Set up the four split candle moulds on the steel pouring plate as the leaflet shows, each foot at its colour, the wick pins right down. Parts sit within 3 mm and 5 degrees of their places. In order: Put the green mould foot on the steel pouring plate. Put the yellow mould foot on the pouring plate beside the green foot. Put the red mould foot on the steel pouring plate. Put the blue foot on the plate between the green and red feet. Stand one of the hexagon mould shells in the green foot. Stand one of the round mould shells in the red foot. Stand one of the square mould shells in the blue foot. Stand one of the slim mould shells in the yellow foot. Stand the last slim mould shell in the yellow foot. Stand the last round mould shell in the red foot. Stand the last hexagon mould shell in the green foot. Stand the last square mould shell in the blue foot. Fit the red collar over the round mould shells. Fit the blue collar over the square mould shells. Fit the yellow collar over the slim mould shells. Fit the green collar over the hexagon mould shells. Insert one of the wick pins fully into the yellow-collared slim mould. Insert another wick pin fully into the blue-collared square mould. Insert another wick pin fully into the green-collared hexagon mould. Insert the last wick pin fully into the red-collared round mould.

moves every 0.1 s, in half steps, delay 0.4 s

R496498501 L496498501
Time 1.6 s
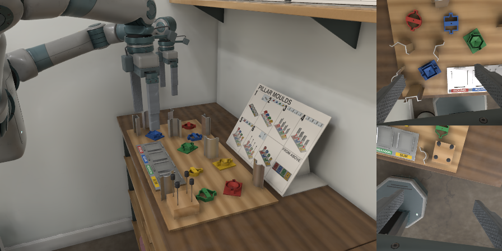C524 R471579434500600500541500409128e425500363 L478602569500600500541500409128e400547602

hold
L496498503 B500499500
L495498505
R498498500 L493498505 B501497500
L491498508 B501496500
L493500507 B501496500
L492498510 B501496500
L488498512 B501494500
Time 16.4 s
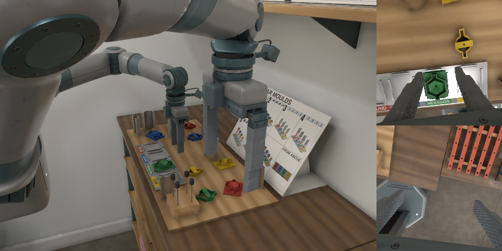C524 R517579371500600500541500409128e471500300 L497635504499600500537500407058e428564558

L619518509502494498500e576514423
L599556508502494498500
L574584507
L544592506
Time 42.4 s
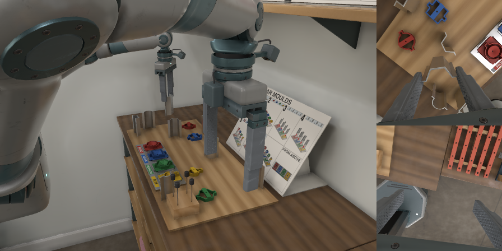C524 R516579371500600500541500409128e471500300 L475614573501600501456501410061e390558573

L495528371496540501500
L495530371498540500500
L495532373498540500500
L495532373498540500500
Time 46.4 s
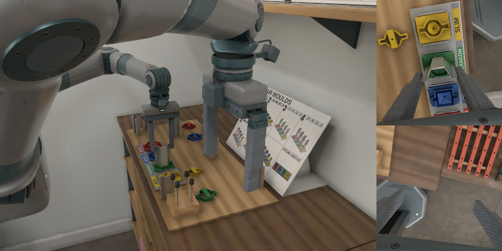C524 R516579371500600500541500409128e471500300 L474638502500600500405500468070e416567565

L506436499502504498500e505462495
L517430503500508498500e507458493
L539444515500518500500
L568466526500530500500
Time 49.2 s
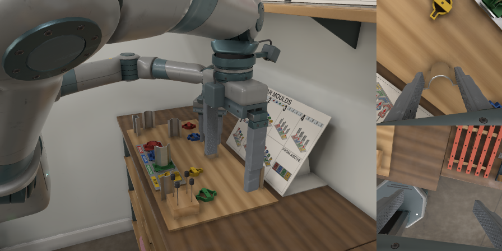C524 R517579371500600500541500409128e471500299 L520641521500600500406500534057e440570549

hold
hold
hold
L494494501500498498500
L481480506500494498500
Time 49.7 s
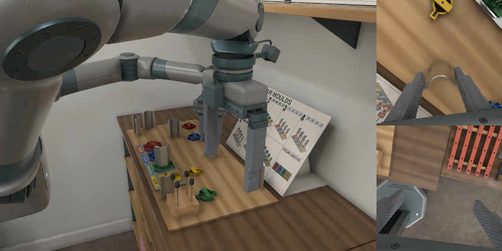C524 R517579371500600500541500409128e471500299 L520642521500600500406500534042e440570548

L464464513500488500500
L433456520500480500500
L408460529500470500500
L388468534498464500500e410484563
L381476538498462502500e403484560
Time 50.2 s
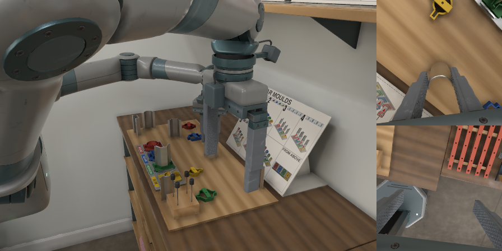C524 R517579371500600500541500409128e471500299 L519640521500600500405500532042e437569551

L379482538498462502500
L379484538498462502500
L380486536498460502500
L380490536498460502500
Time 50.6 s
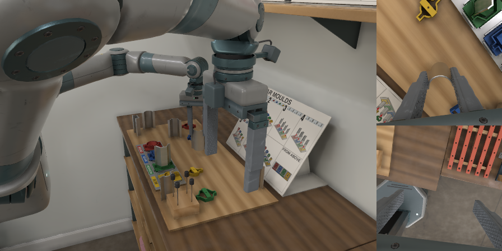C524 R516579371500600500541500409128e471500299 L500633527501600500401501511042e421565562

L382494536500462502500
L388500534500464502500
L411508526500472502500
L438518519498480502500
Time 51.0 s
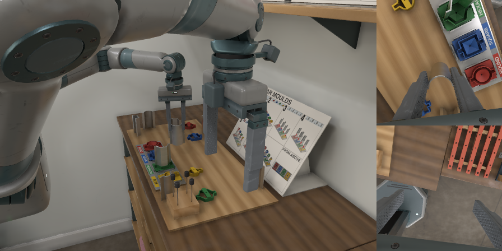C524 R516579371500600500541500409128e471501299 L479631534501600500401501487042e402565571

L467516510e472504505
Le490498502
L496500499500498500500
hold
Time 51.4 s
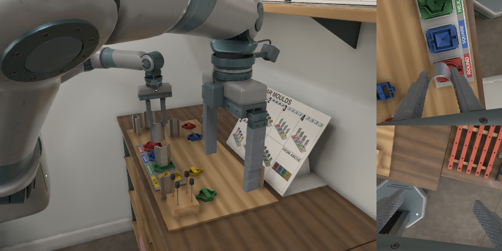C524 R516579371500600500541500409128e471501300 L464631539501600500405501470042e385566575

hold
L498500500
L498506500500500502500
L498514500
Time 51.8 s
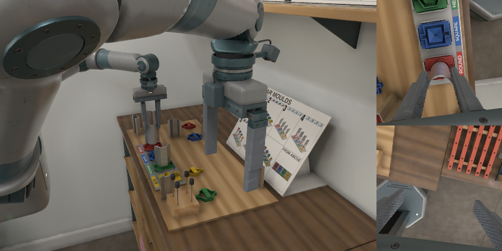C524 R517579371500600500541500409128e471500300 L461633540500600500406500467042e383566575

L498518498
L498520498
L498518498
L498512500
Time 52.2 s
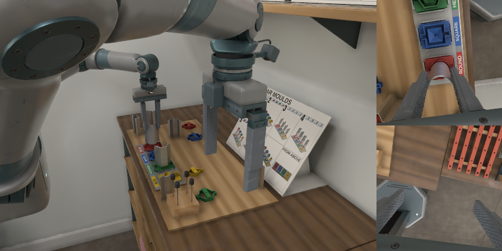C524 R516579371500600500541500409128e471500300 L461635540499600500406499467042e384566575

hold
hold
L498500498500500500512
hold
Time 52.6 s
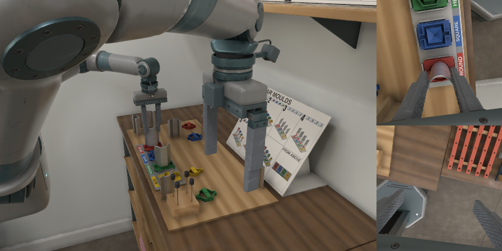C524 R516579371500600500541500409128e471500300 L461638540499600500406499467042e384568575

hold
hold
L498494498
L500470498
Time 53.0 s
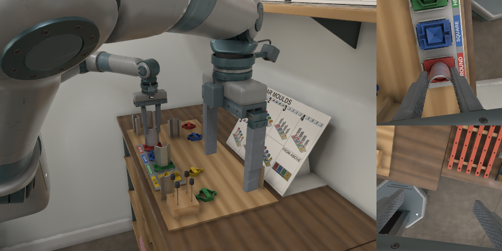C524 R516579371500600500541500409128e471500300 L461638540499600500406499467054e384568575

L499442496
L498422500500494500500
L493420507500486500500
L485436529500466500500
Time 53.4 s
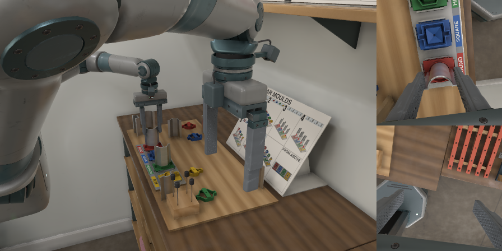C524 R516579371500600500541500409128e471500300 L461636540499600500406499467054e384568575

L475458551502446500500e464480502
L465480567500428500500
L461494576500418500500
L459502579500414500500
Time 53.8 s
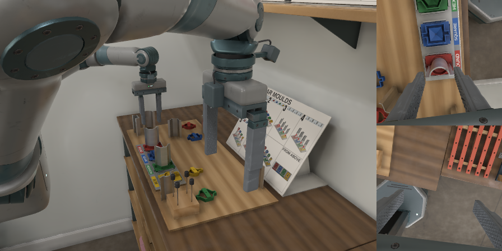C524 R516579371500600500541500409128e471500300 L460623542500600500411499455054e382563575

L462508580502412500500
L461510578502414502500
L461512578502414500500
L461512578500414500500e457504500
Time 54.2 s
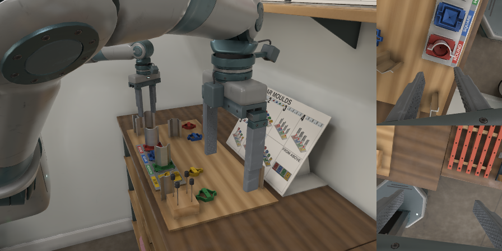C524 R516579371500600500541500409128e471501300 L454622554500600499439499421054e372563576

L461514578500414500500
L463518576502418500500
L464526570502424500500
L473532552502442500500
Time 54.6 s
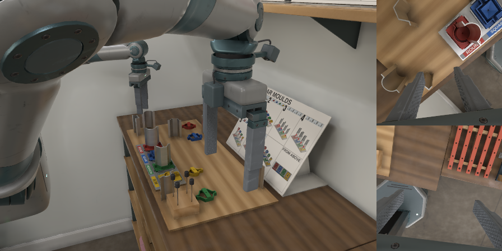C524 R516579371500600500541500409128e471501300 L446624571500600499496499400054e363565576

L481538532502462500500
L492528514502482500500
L497514505
hold
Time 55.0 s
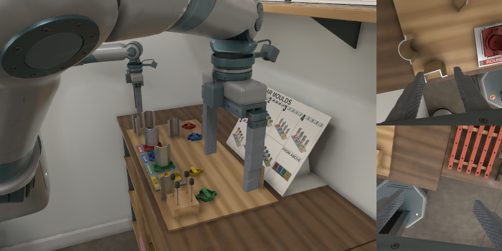C524 R516579371500600500541500409128e472500300 L441629581500600499535499407054e356566576

hold
hold
hold
hold
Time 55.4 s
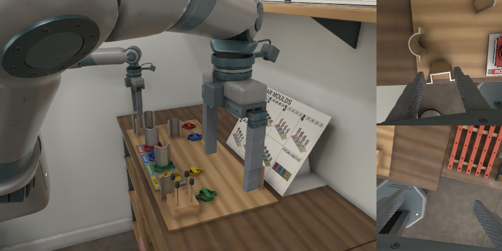C524 R516579371500600500541500409128e472500300 L440633584500600500543500410054e355567576

L499496496
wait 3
L497520494
L495542493
L491548494
L491538496500498500500
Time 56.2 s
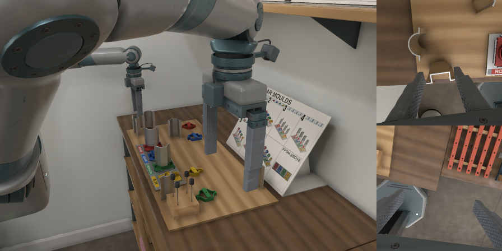C524 R516579371500600500541500409128e472500300 L440633583500600500543500410054e355567576

L493520497
L497508496
hold
hold
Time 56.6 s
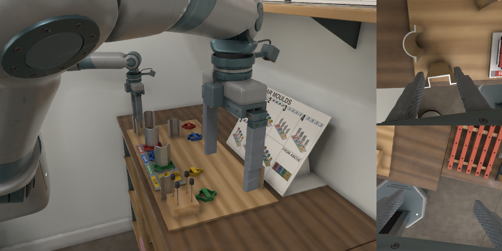C524 R516579371500600500541500409128e472500300 L439640583500600500543500410054e354569576

hold
L500498498500500500477
hold
hold
hold
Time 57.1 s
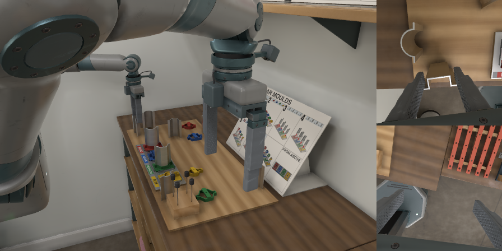C524 R516579371500600500541500409128e472500300 L439641582500600500543500410054e354570576

L499480496500502500500
L501450494500506500500
L507416481500514500500e512476500
L515396459500528500500e525470502
L527394434500546500500e535466502
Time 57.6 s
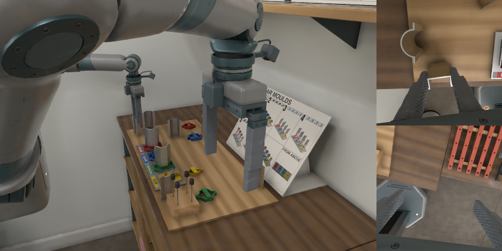C524 R516579371500600500541500409128e472500300 L439641582500600500543500410040e354570576

L535406414500564500500
L545424400500576500500
L549440389500582502500
L550456383498586502500
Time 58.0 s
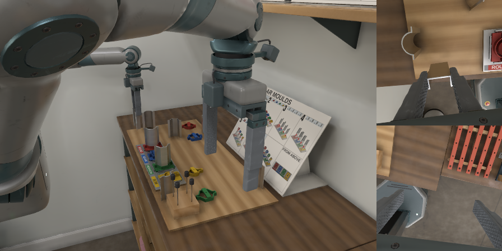C524 R516579371500600500541500409128e471500300 L442625576500600500528500404040e357565576

L551466379498590500500
L551478379498592500500e590478492
L553490377498594500500e599478486
L551508379500592500500
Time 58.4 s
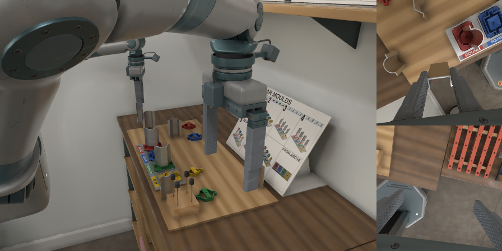C524 R516579371500600500541500409128e471500300 L451613558500600501479501402040e369560576

L550530383500588498500
L542556397498576498500
L534584419498560498500
L521596445498540500500
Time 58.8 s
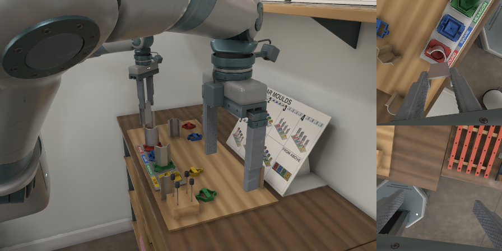C524 R516579371500600500541500409128e471500300 L459611539499600501434500425040e386557574

L511590472500522498500e526538495
L504564489e510526498
L499532496500502498500e504516499
L498510498e502508500
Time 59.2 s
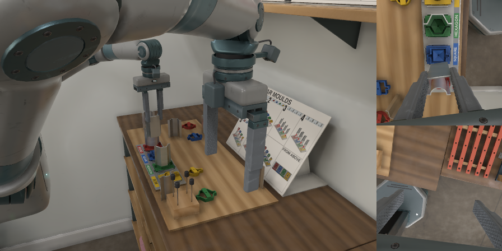C524 R517579371500600500541500409128e471500300 L467622521500600500408500462040e400562571

hold
hold
hold
hold
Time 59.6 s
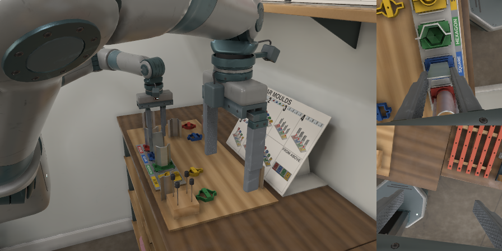C524 R516579371500600500541500409128e471500300 L468633519500600500405500468040e401566571

hold
L496498501
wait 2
L498498500
hold
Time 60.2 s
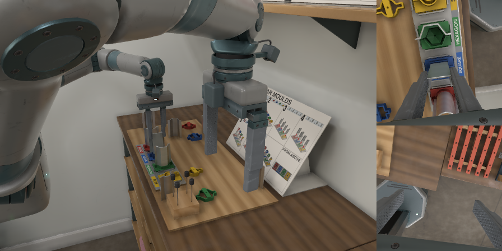C524 R516579371500600500541500409128e471500300 L468633519500600500405500467040e401566571

hold
L498502500
L500506500
L500514500
L498518500
L498520500
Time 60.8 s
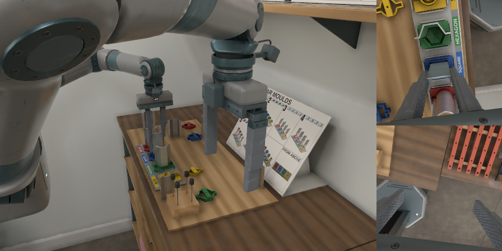C524 R516579371500600500541500409128e471500300 L468633519500600500405500467040e400566571

L498518500
L498512500
L498506498
hold
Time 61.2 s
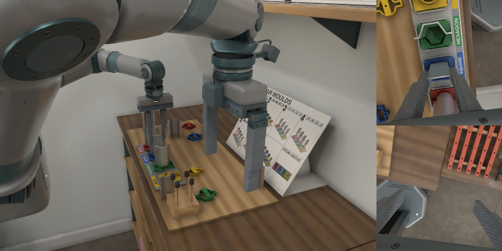C524 R517579371500600500541500409128e471500300 L468636519500600500405500467040e400567571

hold
L498502498500500500510
L498502498500500500508
hold
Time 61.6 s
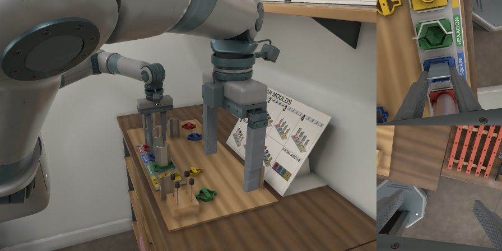C524 R516579371500600500541500409128e471500300 L468638519500600500405500467040e401568571

hold
L498482498
L499454496
L503436483500496500500
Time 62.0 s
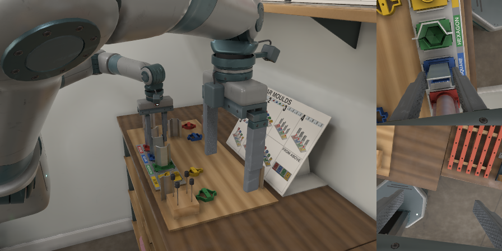C524 R517579371500600500541500409128e471500300 L468639519500600500405500467048e401568571

L508436464500492500500
L515448434500486500500
L520466409500480500500e579474465
L525480390500474500500e595476454
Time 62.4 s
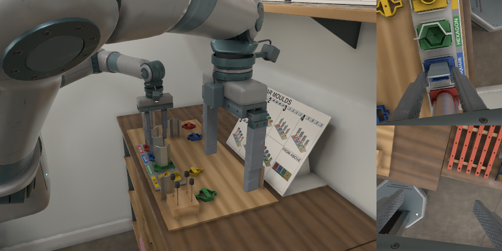C524 R516579371500600500541500409128e471500300 L468632518500600500406500467048e401566571

L525490380500472500500e604480445
L527498377500472500500e607490438
L527500377498472500500e604494432
L527504379498472500500e601496427
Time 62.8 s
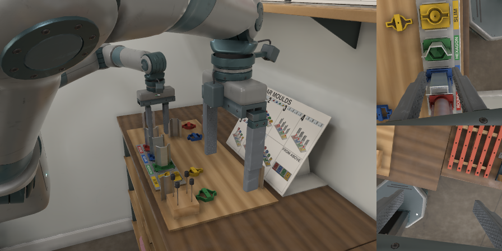C524 R517579371500600500541500409128e471500300 L472625501500600501411500454048e414561566

L525506380498474500500e596494422
L525510380500474498500
L525516382498474498500
L522524398498476498500
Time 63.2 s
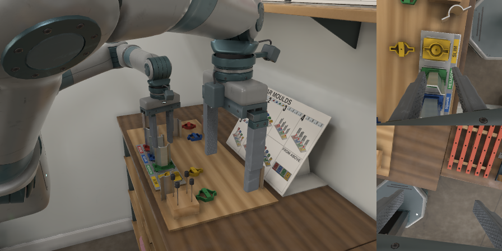C524 R517579371500600500541500409128e471500300 L478626479500600501421500439048e432558554

L515534426498482500500
L507530458
L501518482
hold
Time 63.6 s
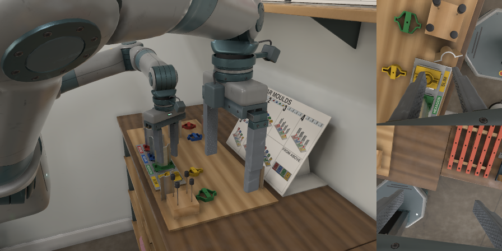C524 R517579371500600500541500409128e471500300 L482628461500600501430500429048e448559539

L498500500500500498500
hold
hold
L498522502500500500497
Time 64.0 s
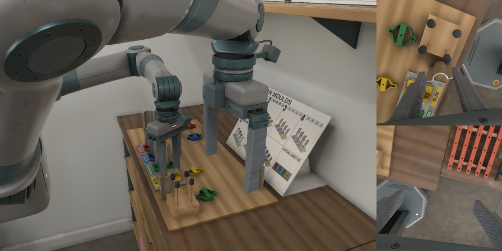C524 R517579371500600500541500409128e471500300 L483633455499600500433500426048e452561534

L496544503
L494550503
L494538503
L494520503
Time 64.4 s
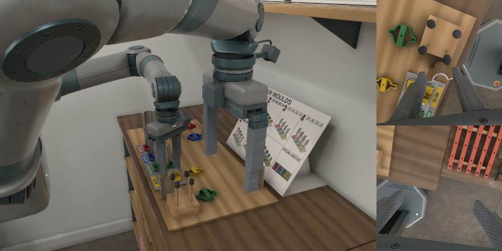C524 R517579371500600500541500409128e471500300 L483635456500600500433500426045e452562534

hold
hold
hold
L498498500500500498477
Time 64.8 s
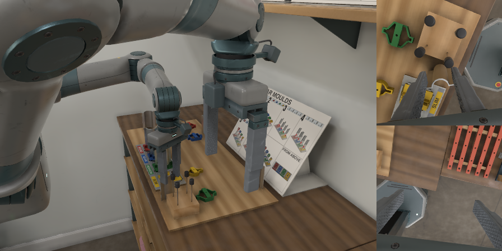C524 R517579371500600500541500409128e471500300 L483641456500600500433500426045e452567535

hold
hold
L498500502500500500500
L498496502
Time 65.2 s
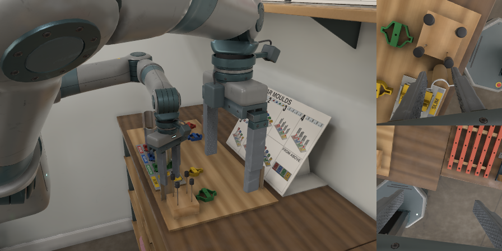C524 R517579371500600500541500409128e471500300 L483641456500600500433500426030e452567535

L497476509500504500490
L498452521500512500500
L494442548500530500500
L495446574500548500500
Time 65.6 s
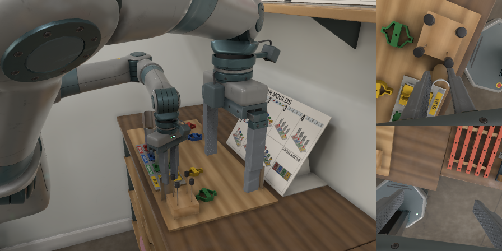C524 R517579371500600500541500409128e471500300 L483641456500600500433500426030e452567535

L492460593500558500500e440476562
L493478595500560500500
L495500574500548500500
L497518549502532500500
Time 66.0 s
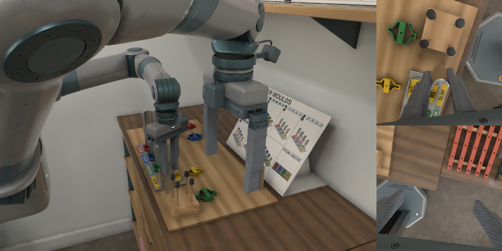C524 R517579371500600500541500409128e471500300 L483632465500600500419500441030e447562540

L498518525502516500500
L498508511
hold
hold
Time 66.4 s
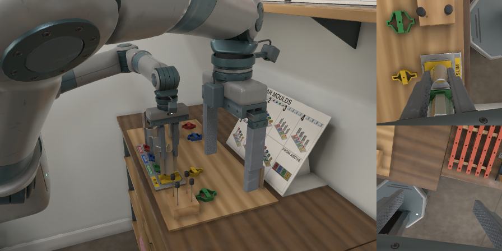C524 R516579371500600500541500409128e471500300 L482632477500600500407500464030e438562550

hold
L496502501
L496508503500502502500
L496514503
L498518500
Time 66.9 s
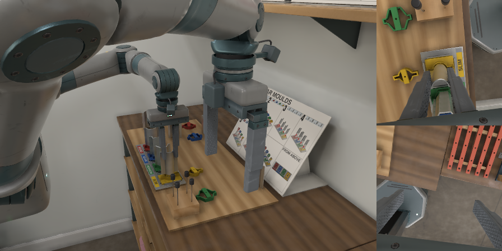C524 R517579371500600500541500409128e471500300 L482633478500600500406500467030e437563550

L498520500
L498520500
L498514500
hold
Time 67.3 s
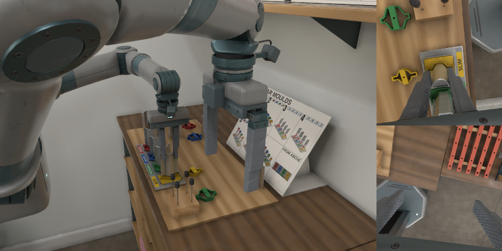C524 R517579371500600500541500409128e471500300 L482635479499600500405499468030e437564550

hold
hold
L498498500
hold
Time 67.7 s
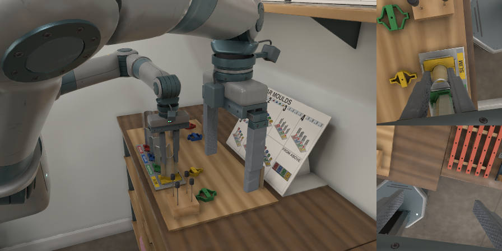C524 R516579371500600500541500409128e471500300 L482638478499600501405499468030e438566550

hold
hold
L498498500500500500515
hold
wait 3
